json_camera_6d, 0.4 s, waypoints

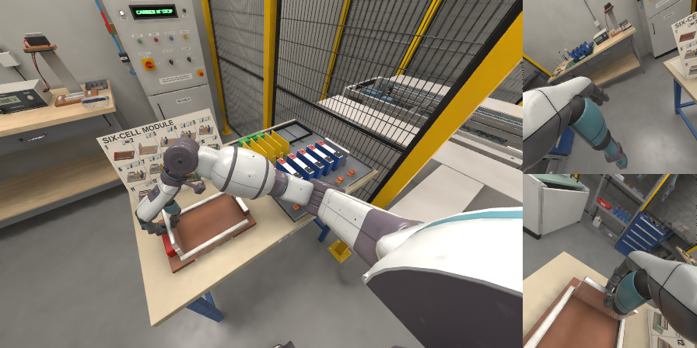R -295 165 552, -3 71 70, -82 38 -42, 8, tips 21 45 153, 29 73 154, 6 73 154. L -627 205 202, 0 69 72, 74 48 -46, 119, tips 21 13 152, 30 -130 154, 6 -130 154. Base. Head -28 46. Camera 618, 0 -70 -72
{"right": {"position": [-0.295, 0.165, 0.552], "rotation": [0.568, 0.592, -0.572, -0.823, 0.379, -0.424], "gripper": 0.008, "thumb": [0.021, 0.045, 0.153], "index": [0.029, 0.073, 0.154], "middle": [0.006, 0.073, 0.154]}, "left": {"position": [-0.627, 0.205, 0.202], "rotation": [0.669, -0.538, 0.513, 0.743, 0.484, -0.462], "gripper": 0.119, "thumb": [0.021, 0.013, 0.152], "index": [0.030, -0.130, 0.154], "middle": [0.006, -0.130, 0.154]}, "base": [0.000, 0.000, 0.000], "head": [-0.488, 0.802]}

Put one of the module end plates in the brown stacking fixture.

{"right": {"position": [-0.295, 0.166, 0.553], "rotation": [0.568, 0.592, -0.572, -0.822, 0.379, -0.425], "gripper": 0.011, "thumb": [0.021, 0.044, 0.153], "index": [0.029, 0.075, 0.154], "middle": [0.006, 0.075, 0.154]}, "left": {"position": [-0.626, 0.206, 0.203], "rotation": [0.676, -0.534, 0.508, 0.737, 0.488, -0.467], "gripper": 0.119, "thumb": [0.021, 0.013, 0.152], "index": [0.030, -0.130, 0.154], "middle": [0.006, -0.130, 0.154]}, "base": [0.000, 0.000, 0.000], "head": [-0.488, 0.802]}
